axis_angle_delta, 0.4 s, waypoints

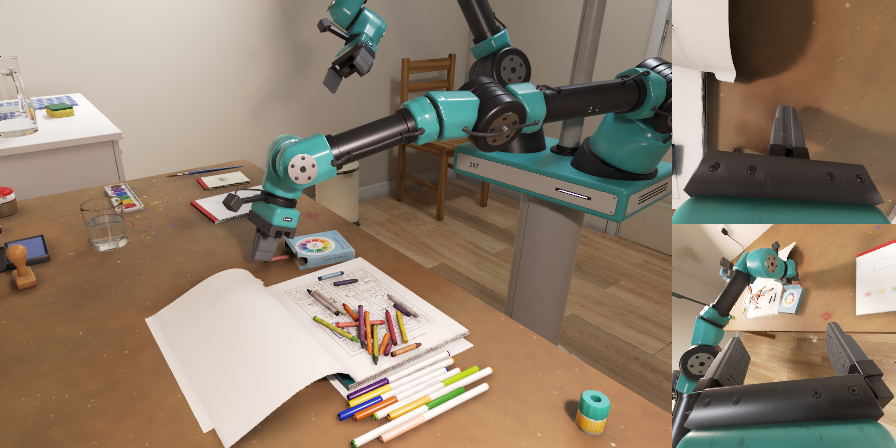R 508 -289 298, 75 46 -47, 20 -84 -51, 94. L 867 -98 25, 37 -3 -93, -7 -100 0, 0. Camera 1281 663 472, -56 -72 -41, -79 62 -1

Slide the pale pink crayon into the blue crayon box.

left position: 1.4 -0.6 0.5; rotation: -0.01 -0.97 -0.22 6.5
